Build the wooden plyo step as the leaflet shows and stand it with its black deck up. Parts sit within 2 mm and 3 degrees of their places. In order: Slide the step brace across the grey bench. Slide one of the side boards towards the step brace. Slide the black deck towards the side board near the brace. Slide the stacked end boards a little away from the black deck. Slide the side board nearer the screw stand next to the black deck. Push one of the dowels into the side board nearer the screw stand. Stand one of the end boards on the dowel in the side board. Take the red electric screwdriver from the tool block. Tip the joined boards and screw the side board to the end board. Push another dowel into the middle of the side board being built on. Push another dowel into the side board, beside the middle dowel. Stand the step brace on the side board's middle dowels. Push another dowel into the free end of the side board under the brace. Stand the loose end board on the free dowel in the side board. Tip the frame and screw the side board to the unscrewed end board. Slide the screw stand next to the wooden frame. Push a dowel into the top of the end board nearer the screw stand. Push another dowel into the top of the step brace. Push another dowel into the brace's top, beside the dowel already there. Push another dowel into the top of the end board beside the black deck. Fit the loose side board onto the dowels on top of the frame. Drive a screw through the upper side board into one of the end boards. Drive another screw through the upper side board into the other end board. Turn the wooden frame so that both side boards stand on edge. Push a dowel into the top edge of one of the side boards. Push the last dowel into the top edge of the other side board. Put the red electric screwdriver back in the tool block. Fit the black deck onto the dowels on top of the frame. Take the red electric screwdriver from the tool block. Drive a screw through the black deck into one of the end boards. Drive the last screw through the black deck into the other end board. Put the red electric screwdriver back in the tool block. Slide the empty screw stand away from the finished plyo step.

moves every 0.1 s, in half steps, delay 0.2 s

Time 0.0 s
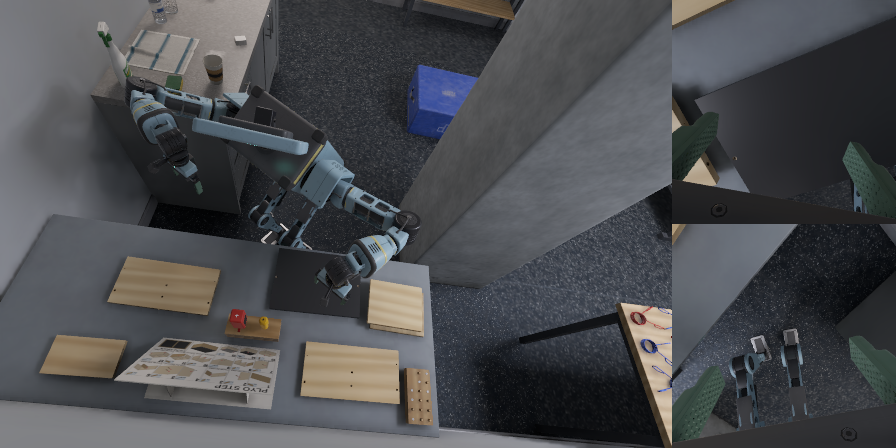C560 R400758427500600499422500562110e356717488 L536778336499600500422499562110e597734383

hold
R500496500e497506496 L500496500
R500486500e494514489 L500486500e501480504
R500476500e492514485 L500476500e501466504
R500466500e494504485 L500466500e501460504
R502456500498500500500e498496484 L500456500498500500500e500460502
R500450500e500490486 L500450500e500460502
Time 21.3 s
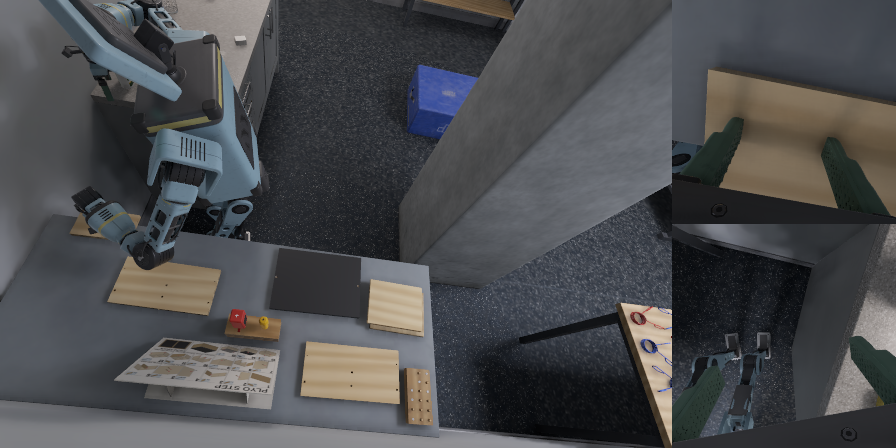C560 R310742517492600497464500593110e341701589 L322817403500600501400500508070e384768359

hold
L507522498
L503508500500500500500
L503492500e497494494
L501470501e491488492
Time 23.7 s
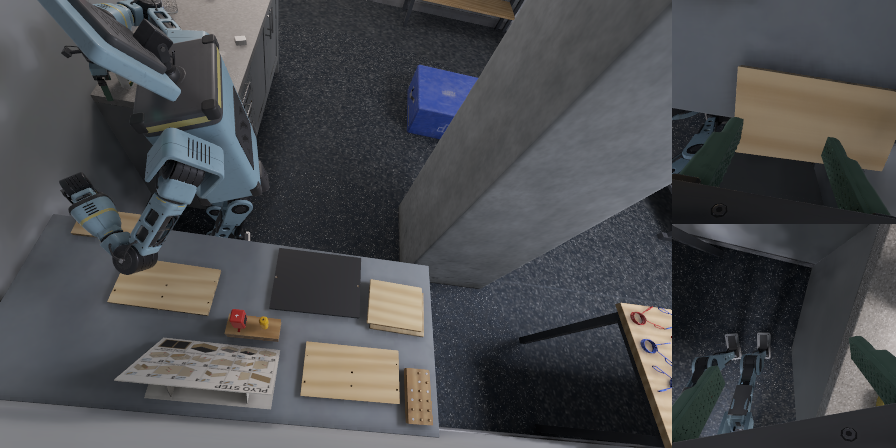C560 R309741517492600497464500593110e341701589 L324793400499600500402499518070e377753345

L546436436499546501500
L548432433497548500500
L546432433497548500500
L546432433497548500500
L546432433497548500500
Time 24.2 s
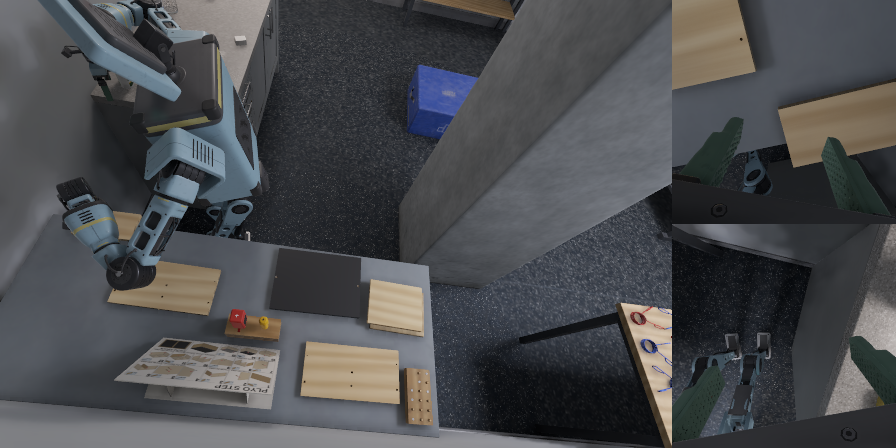C560 R310741517492600497464500593110e341701589 L335777384497600498416498554070e386739330

L546430433497548500500
L547432434497548500500
L547432434499548501500
L544436437499546501500
L540442441497542500500
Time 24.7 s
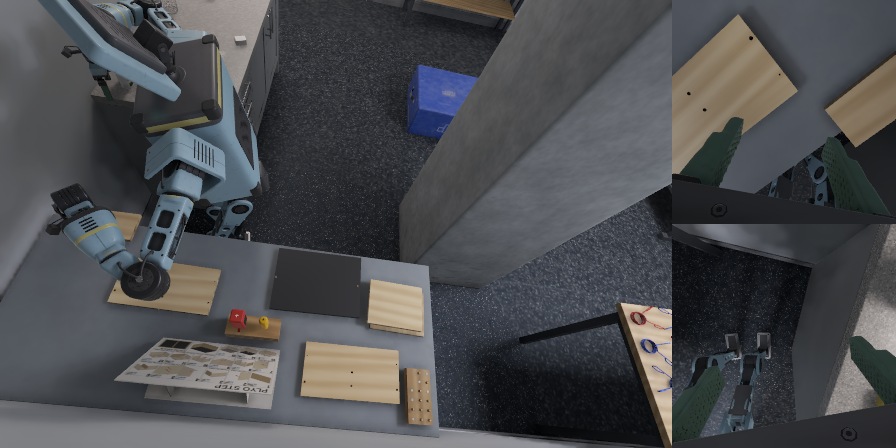C560 R310741517492600497464500593110e341701589 L349756364493600498453499588070e412713317

L533452451497534500500
L523464464499526501500
L512480481
L503494494500504500500
hold
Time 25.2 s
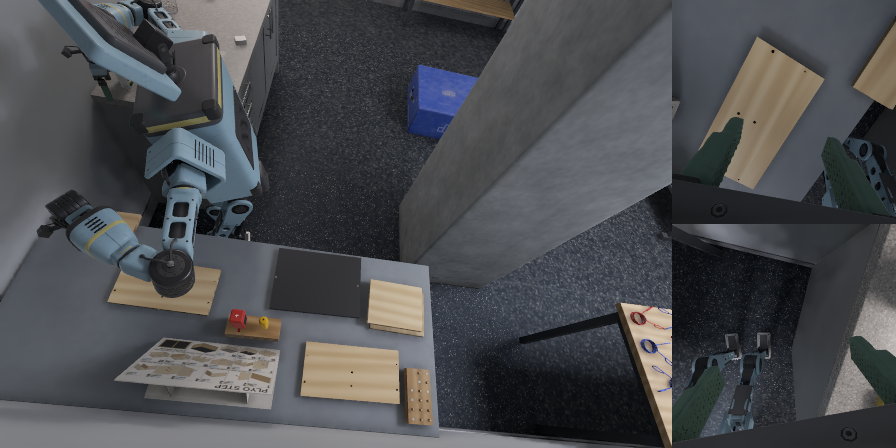C560 R310741517492600497464500593110e341701589 L357745353491600498480500598070e429697317

hold
B499500500
B494501500
B484503500
L506500500 B473505500
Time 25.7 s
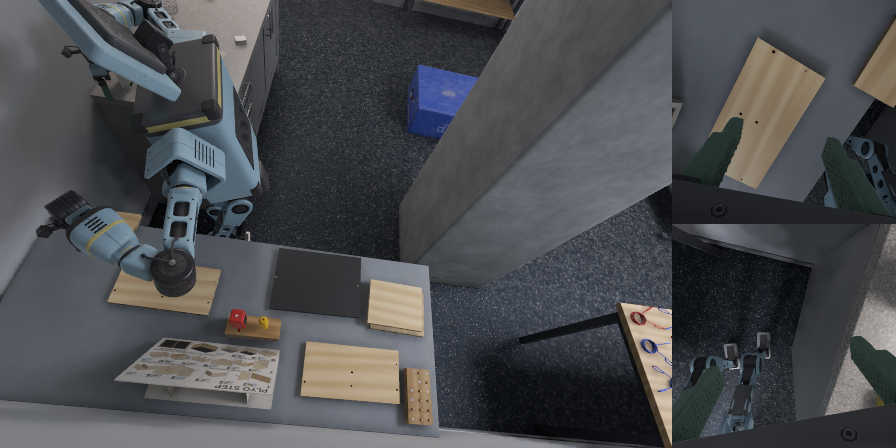C560 R310742517492600497464500593110e342701589 L358744353491600498481500598070e431696318

B462506500
B453507501
B446508501
B441510501
B437511500
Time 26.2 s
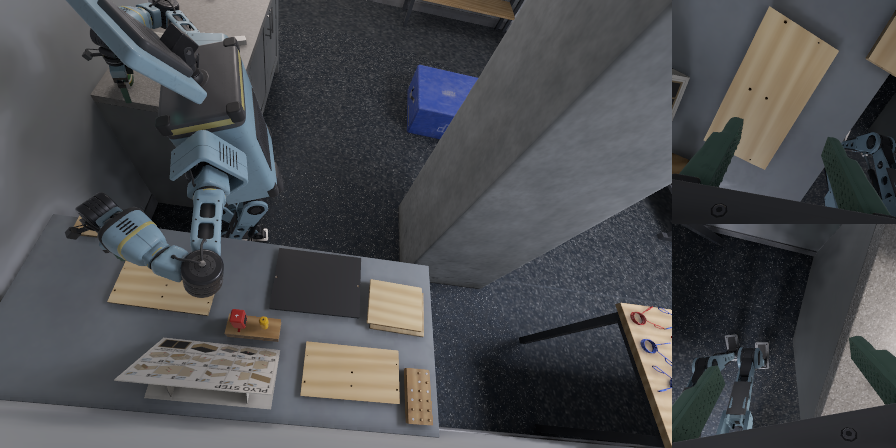C560 R332742518492600497464500593110e363701590 L380744353491600498480500598070e454696318

B437510500
B438510500
B441510501
B445509501
B451508500
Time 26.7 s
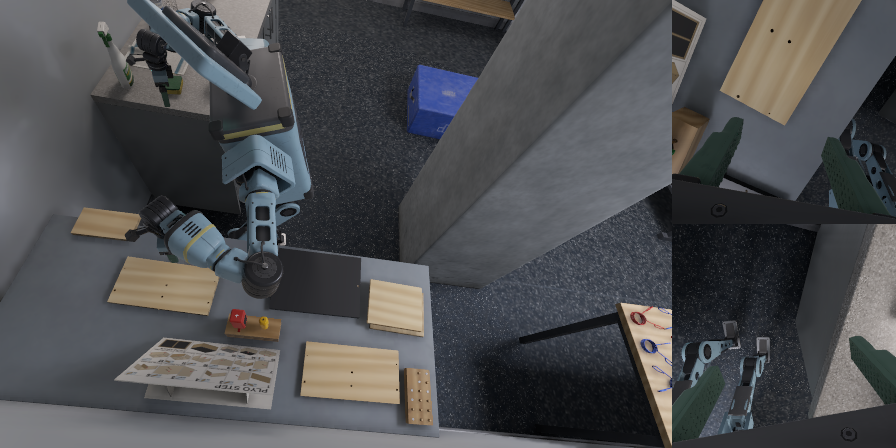C560 R368741519492600497464500593110e398701591 L416744354491600498480500598070e489696319

B460506500
B469505500
B480503500
B492501500
B499500503
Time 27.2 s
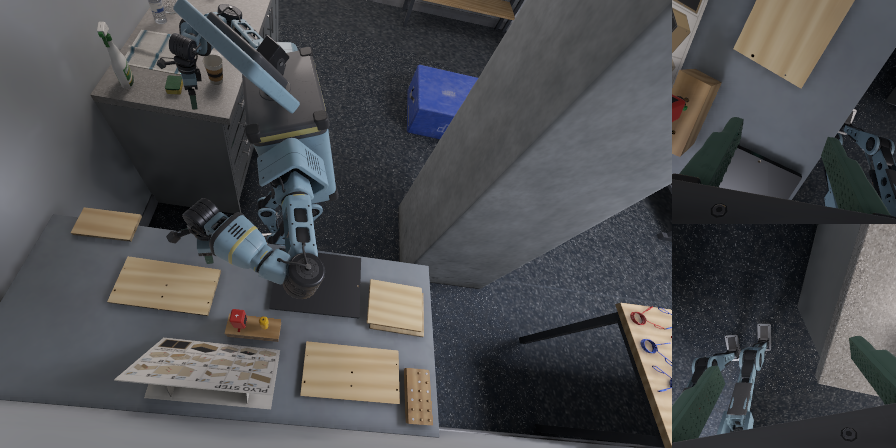C560 R388741519492600497464500593110e417701591 L436744355491600498480500598070e508696320

B501500510
B501500518
B500500526
B499500533
B499501540
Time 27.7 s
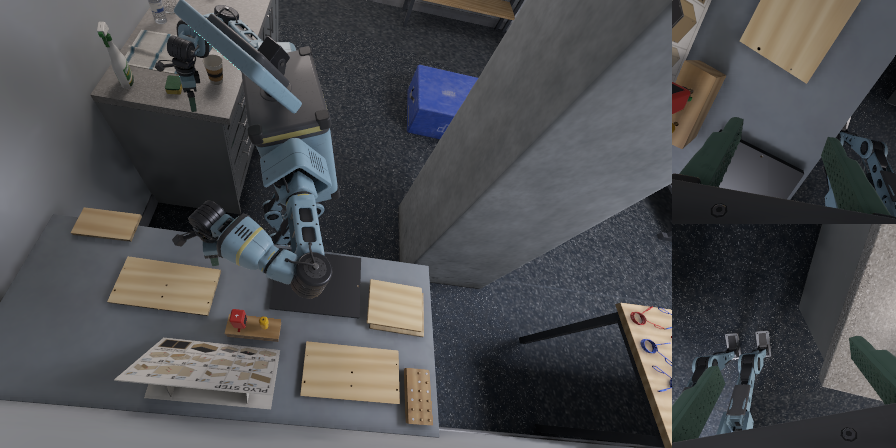C560 R385742514492600497459500591110e412701588 L442744352491600498475500597070e517696322

B500501547
B500500554
B500500560
B500500564
B500500569
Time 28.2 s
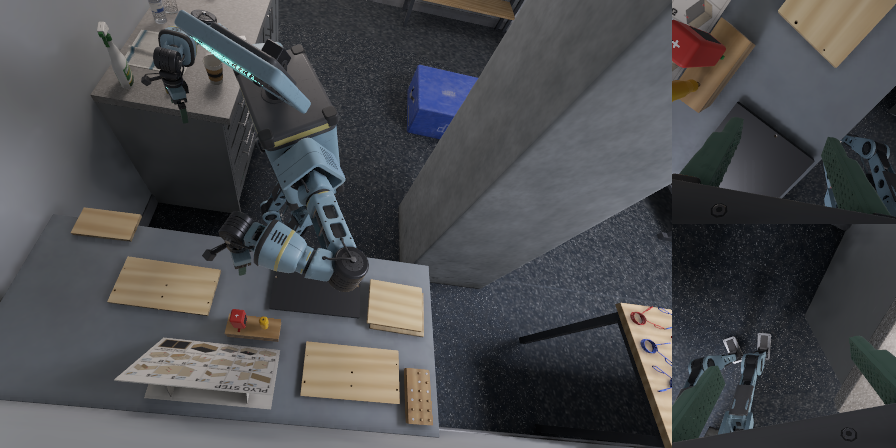C560 R378742493493600495443500582110e391701571 L465744345492600496457500590070e544696329

B500500573
B500500576
B500500579
B500500581
B500500581
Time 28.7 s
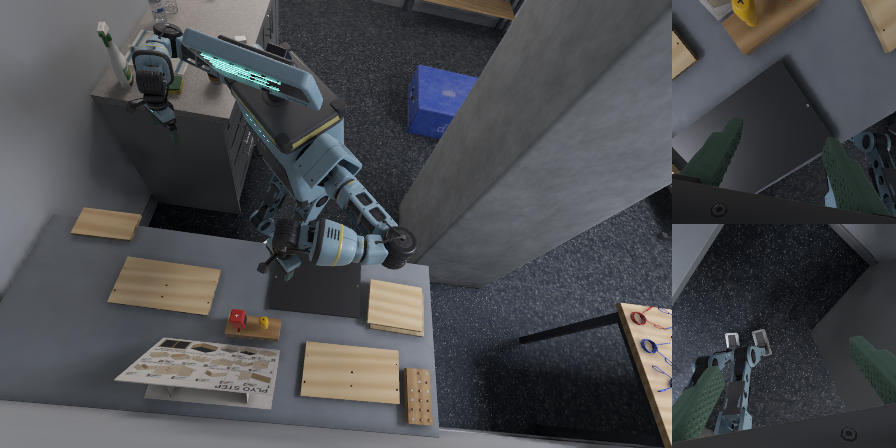C560 R375742461495600494422500562110e365701539 L499744344493600494433500575070e580696351

B500500581
B500500580
B500500578
B499500577
B500500574
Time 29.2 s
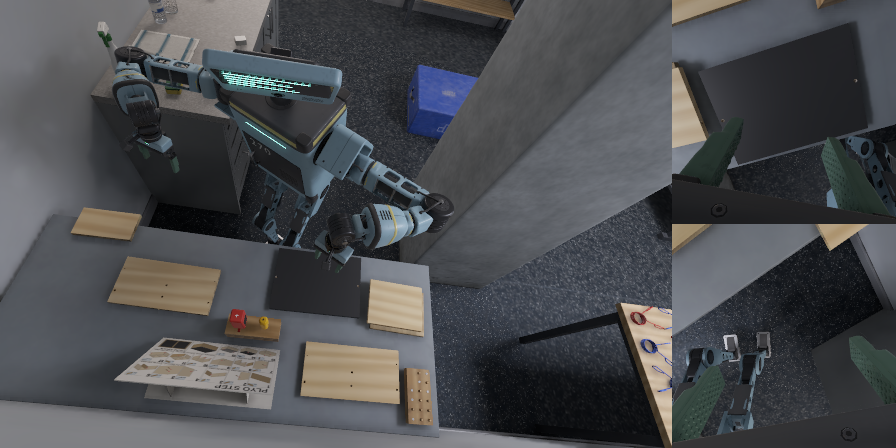C560 R380742429497600492408500538110e350701506 L533744351495600493415500553070e606696377

B500500569
B500500564
B500500560
B500500554
B500500548
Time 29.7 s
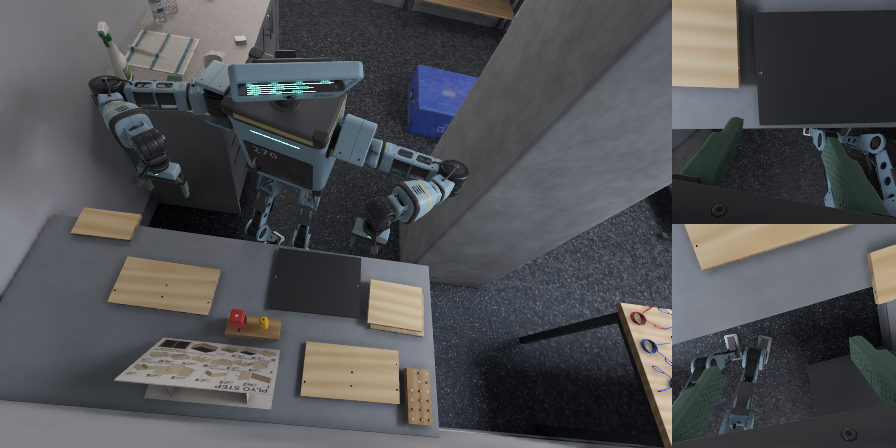C560 R395742400499600492400500510110e345701460 L564744369497600491404500526070e628696419

B500500540
B500500533
B500500526
B500500519
B500500511
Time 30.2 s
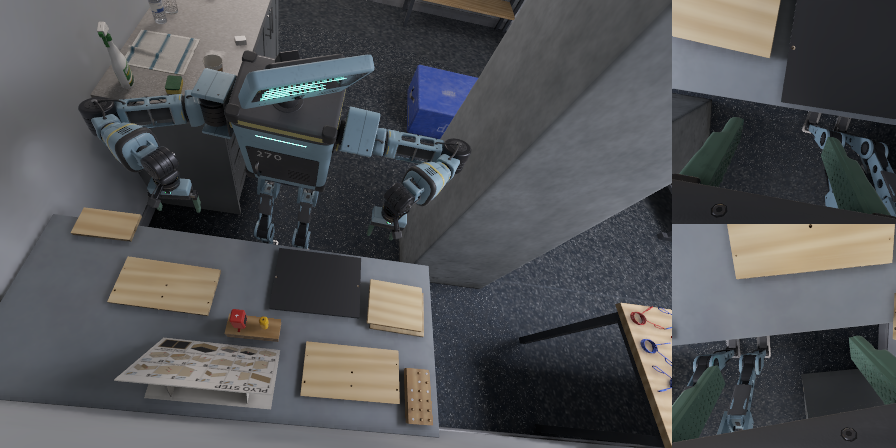C560 R405742387500600492400500496110e347701441 L576744380499600491401500513070e633696437

B503500503
B514500500
B528499500
B538498501
B538498501
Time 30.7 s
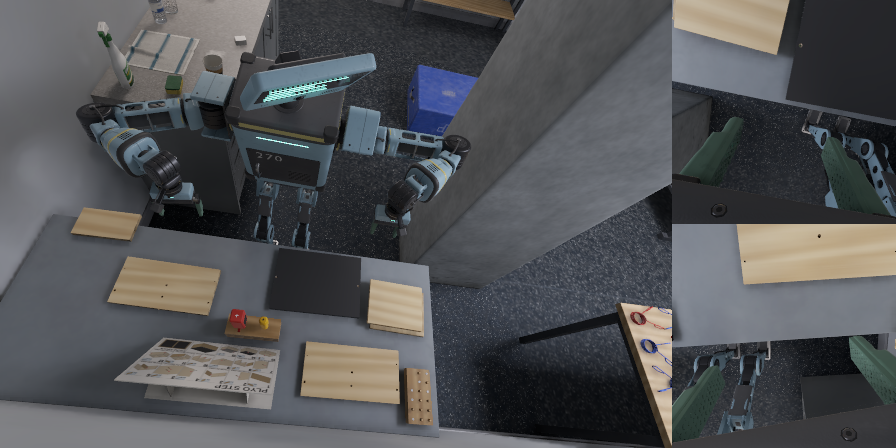C560 R407741381500600491400500493110e347701430 L578744378499600491400500510070e633696437

B528499501
hold
hold
hold
hold
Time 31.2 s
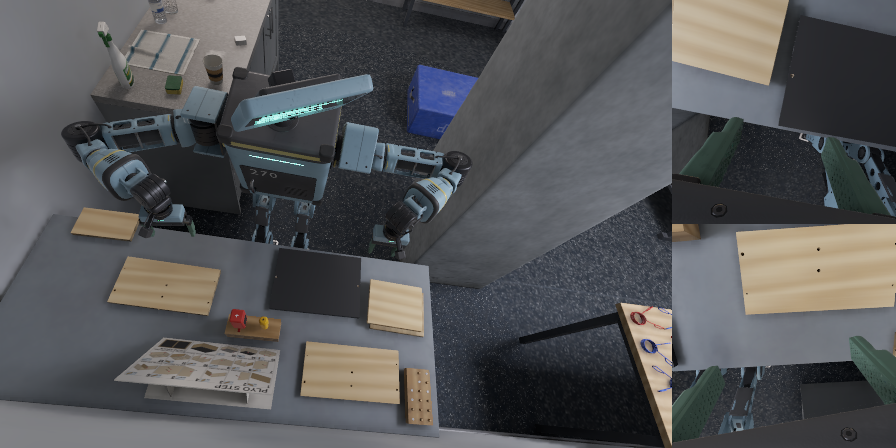C560 R405742367500600492400500493110e345701418 L577745365499600491400500510070e631696425

hold
hold
hold
hold
hold
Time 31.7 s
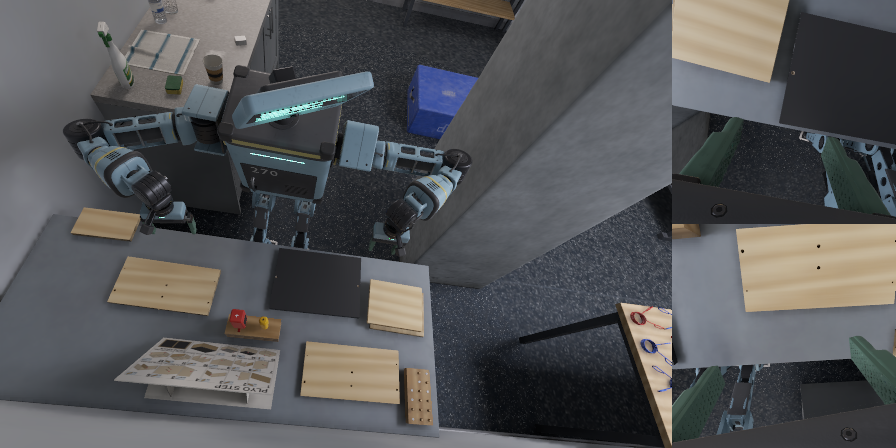C560 R405742368500600491400500493110e345701418 L577744366499600491400500510070e631696426

hold
E497500
E482500
E456500
E423500
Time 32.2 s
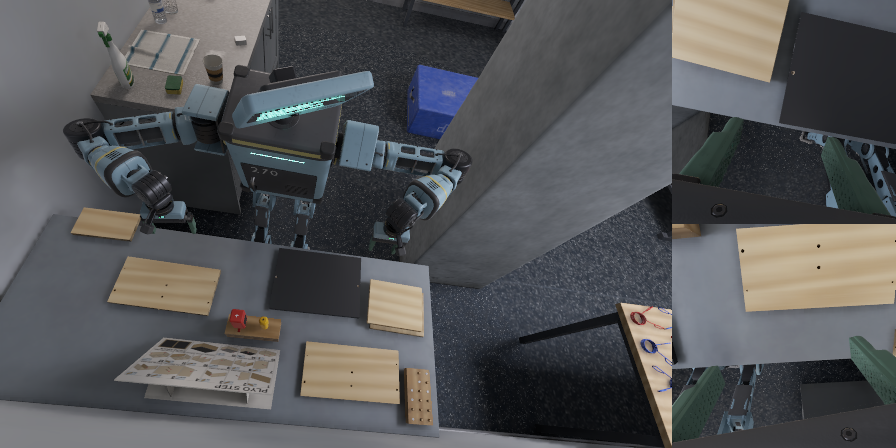C560 R405742368500600491400500493110e345701418 L577744366499600491400500510070e631696426

E392501
E368501
E354501
E352501
E361501
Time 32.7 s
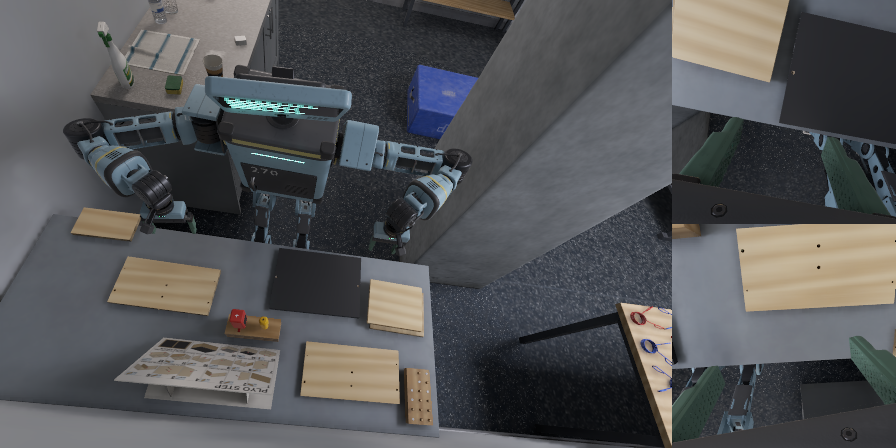C560 R405742368500600491400500493110e345701418 L577744366499600491400500510070e631696426

E382501
E411500
E446500
hold
hold
